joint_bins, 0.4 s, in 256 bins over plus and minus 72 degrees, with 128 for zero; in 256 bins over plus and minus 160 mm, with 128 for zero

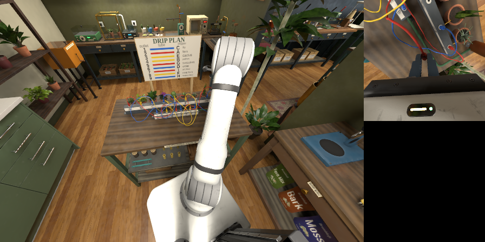R joints 41 32 85 2 53 -88, 539 -406 225, 14 -9 -99, 71 -68 17, 12. Torso joints 551. Base. Head -26 49. Camera -7 115 719, 59 -29 -75, -45 -90 0

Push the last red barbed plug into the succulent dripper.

127 133 122 157 129 126 0 128 128 128 128 128 128
